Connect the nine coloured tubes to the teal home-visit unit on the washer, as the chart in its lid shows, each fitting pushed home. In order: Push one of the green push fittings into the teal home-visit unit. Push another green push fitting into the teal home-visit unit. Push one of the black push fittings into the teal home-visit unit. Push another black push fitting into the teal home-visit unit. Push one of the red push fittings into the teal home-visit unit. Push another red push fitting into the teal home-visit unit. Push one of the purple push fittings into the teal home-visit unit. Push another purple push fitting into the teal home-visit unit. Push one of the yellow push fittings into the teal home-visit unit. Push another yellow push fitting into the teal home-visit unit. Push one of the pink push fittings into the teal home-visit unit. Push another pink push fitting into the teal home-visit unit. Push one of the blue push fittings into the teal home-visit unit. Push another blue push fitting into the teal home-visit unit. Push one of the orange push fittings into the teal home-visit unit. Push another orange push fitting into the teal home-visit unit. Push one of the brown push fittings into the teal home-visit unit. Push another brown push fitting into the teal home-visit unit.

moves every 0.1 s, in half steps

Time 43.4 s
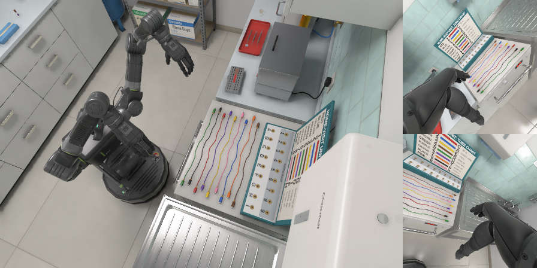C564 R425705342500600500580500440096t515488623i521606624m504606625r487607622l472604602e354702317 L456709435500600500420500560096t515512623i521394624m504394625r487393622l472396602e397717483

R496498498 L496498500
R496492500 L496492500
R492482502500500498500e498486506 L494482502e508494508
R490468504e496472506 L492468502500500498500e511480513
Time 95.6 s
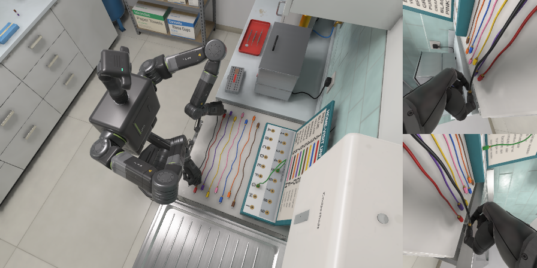C564 R466789319472577442587495452002t517535606i518558608m507546561r489544555l478543550e450706296 L503789427512577563401503514002t517465606i518442608m506455561r490456555l478457550e499702454

R530450454531506474500m500500501r500500501l501499501 L527450447460496502500m500500501r500501501e479466553
R532454450531506474500 L529454442460496502500e480476543
R531456448531506476500 L529456438462496500500
R533458446531508476500 L531458432460494500500
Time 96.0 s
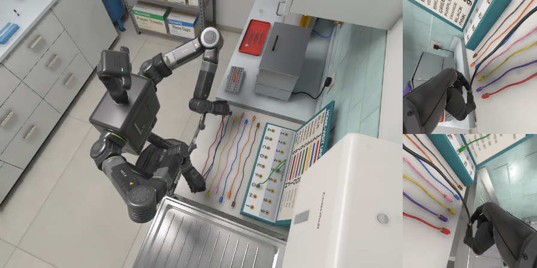C564 R473780310484591461584492446002t517534606i518558608m507546562r490544556l478542550e433698279 L509780414509591540401506510002t517465606i518442608m506455562r490457555l478458550e495696463

R533462446531508474500 L529462430460494500500
R536466450531506474500 L528466428460496500500
R538468452531506474500 L528468426462496500500l501500501
R538472454529506477500 L528472426462496502500t502487493i503512492
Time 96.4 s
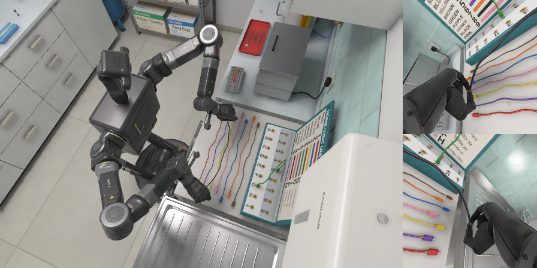C564 R481773301499599483580490440002t517534606i518558608m507546562r490544556l478542551e414700267 L515773399508599514400507504002t517465606i518442608m506455562r490457555l478458550e495697466

R538476458531506476500 L528476424460496502500t502488494i503512493e506510494
R536478464531506474500 L526478425460496500500t502487493i503512492e508512492
R537480472531506474500t501513493i503487492m500499501 L524480427460496500500t502485491i501515490e507512490
R535484480531506474500t501515491i503485490 L521484431460496500500t503483490i495515490
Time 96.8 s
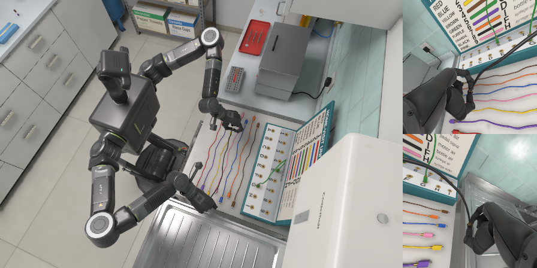C564 R490769294515599504575491435002t517534606i518558608m507545562r490544556l478542551e402705261 L521769382507599487400507499000t515464605i525444608m506455562r490457556l478458551e496699463

R535486488531508476500i503486491 L519486433460496500500t505481489i498517488
R536488496531508476500i503485490 L517490435460496500500t506479486i503521484
R540490504531506474500t502511494i502488493m500500499 L517492439460494500500t506476484i504523482
R553492511531506474500t502513493i502487492 L517494443458494500500t506476483
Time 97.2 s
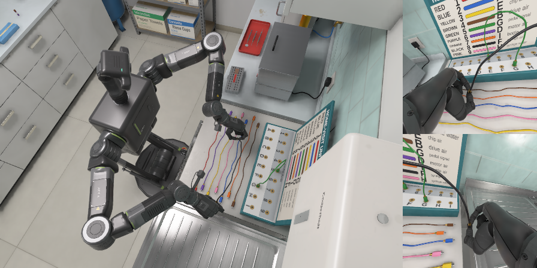C564 R499767293532592524571494430001t517535606i520557608m507545563r490544556l478542551e398710259 L525767367507592461400505494001t516465606i519442609m506455562r490457556l478458551e499705461

R565492515529506477500t501515491i501485490e526514503 L519492445462496500500e511530489
R585492516523506481500i501486491e553506511 L525494445468498500500
R599496511515504485500t502515491e573502520 L531494442478498499500t506478484i505522483
R609500511t503518489i503483488 L537502442488498501500t506477484
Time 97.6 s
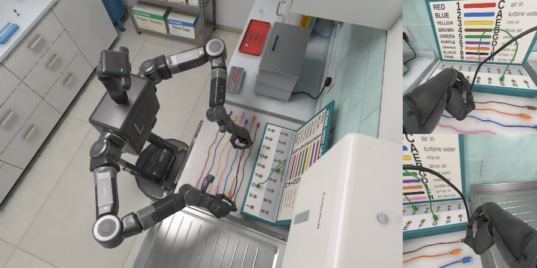C564 R516766296545582537568496426002t516535606i518558609m507545562r490544556l478542551e408711262 L530766354508581443400503491001t516465606i519442609m506455562r490457556l478458551e501710457

R611504508t504520488i505481486 L541502440
R611512508500500500500t504522486i505479484m500500501 L543514440
R607518509t505524483i506477482 L547516438t504476482i505523482e505514434
R601522509 L549524439e503518432
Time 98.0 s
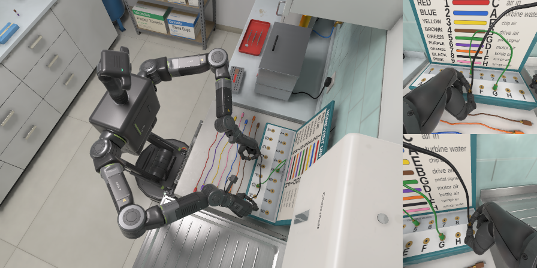C564 R538768297545581538568497426001t516535606i518557609m507545563r490544556l478542551e427713271 L539768341507580441400502491002t518465607i518442609m506455562r490457556l478458551e502714444

R592526507 L549526443e501524432
R578528506 L544532452e499532438
R562524507 L538524460e495522448
R546520506 L529520471
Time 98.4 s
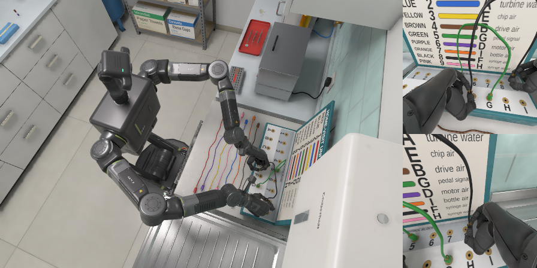C564 R555774298545581538568497426001t516535606i518558609m507545563r490544556l478542551e441718281 L549774331507580441400502491002t518465607i519442609m506455562r490457556l478458551e502718432

R532514504 L521514479
R516506503 L509506490t503477484i505522483
Rt504520486i505480484m500501499 L502500498t502481488i503518487m500500499r499499499l500500499
R498498502t503516490i504483488m500501498r500500499l500501499 Lt502485490i503514490r499499498l500499499
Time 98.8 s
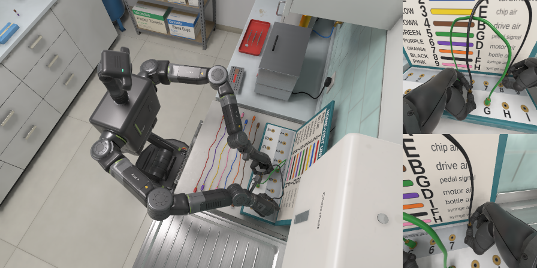C564 R560776298545581538567497426001t516535606i518558609m507545563r490544556l478542551e445720285 L552776327508580441400503491002t518465607i519442609m506455562r490457556l478458550e501720428

Rt502512493i503487492 L498498502t501489493i502512493r500499499
Rt502511493i502488492
Rm500500501l500500501 Lm500500501r500500501l500501501
hold
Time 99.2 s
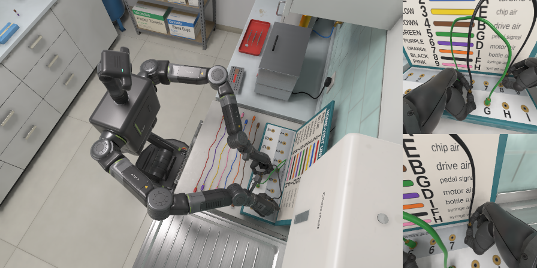C564 R560776299545581538567497426002t516535606i518558609m507546561r490544555l478543550e445720286 L552776328508580441400503491002t517466606i518443608m506455561r490456555l478457550e501720428

R498496504
hold
hold
hold
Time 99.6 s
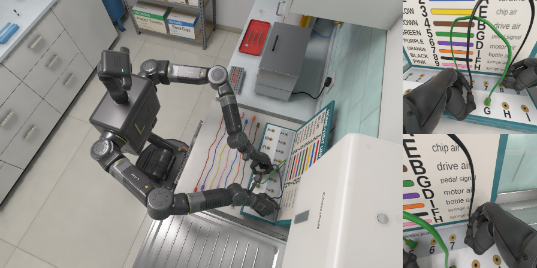C564 R560776299545581538567497426002t516535606i518558609m507546562r490544555l477543551e445720286 L552776328508580441400503491002t517466606i518443608m506454562r490456556l477458550e501720428

hold
hold
R498510500500500498500 L498504502488500495500
R498520500500500496500 L498512502475500489500
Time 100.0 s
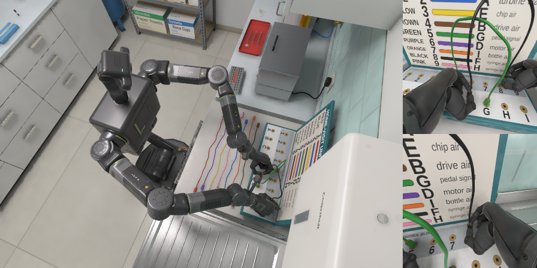C564 R560778299546580538567496426002t516535606i518558609m507546562r490544555l477543551e445721286 L552777327510577437401505491002t517466606i518443608m506454562r490456556l478458550e502721429

R498526500 L498520504480500491500t502487493i503512492r500501500
R498518502 L498516502490500497500t502484491i503515490
R498512502 L498510502t501488493i502511493
R496508502 L498510502l501500500
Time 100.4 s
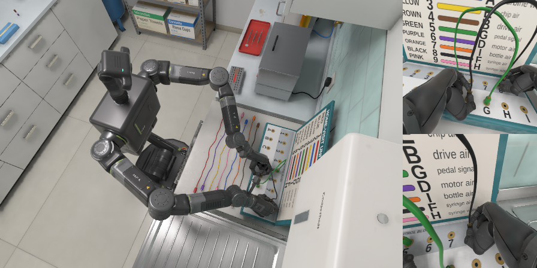C564 R560782299547580538567496426002t516535606i518558609m507546562r490544555l477543551e445724286 L552780327512572432401507490002t517466606i518443608m506454562r490457556l478458550e502727432

R498506502 L498508502
R498508502 L498508502
R498508502 L498510502t502487493i503512492
R498510502t502512494i503487492m500499500r500500501l501499500 L500512502t502484491i503515490
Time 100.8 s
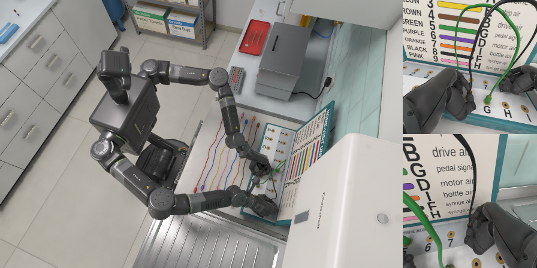C564 R560783299547580538567495426002t516535606i518558608m507546562r490544555l477543551e445724286 L552781327512572432401507490002t517466606i518442608m506454562r490457556l478458550e502728431

R498510502t502515492i503485490 L500512500t503482489i504517489
R498510502t503517490i504482488 Lt502479487i504519487
R498510502t503520488i504481486 Lt502477486i504521485
Rt504522486i505479484 Lt503475484i505522483
